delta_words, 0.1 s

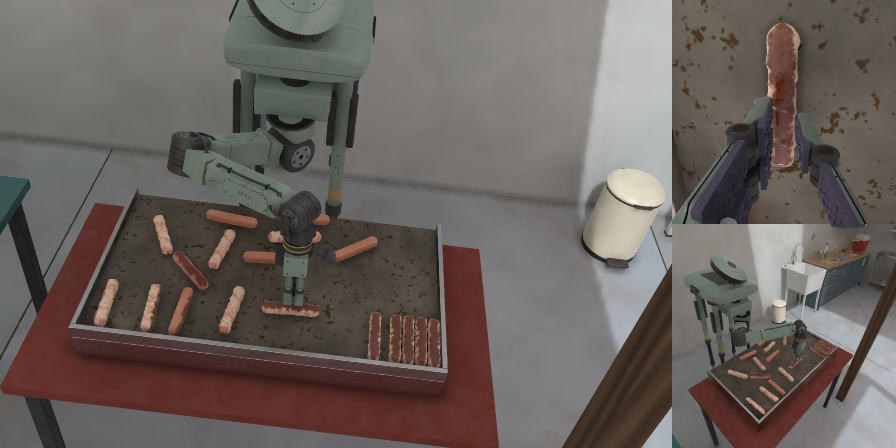R 9 1222 1076, 0 100 -7, 4 7 100, 18. Base. Camera 1284, 6 68 73, 100 -9 0

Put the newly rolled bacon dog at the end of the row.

R right 2 up 6 near 5 tipaway 4 open 24 B500500500
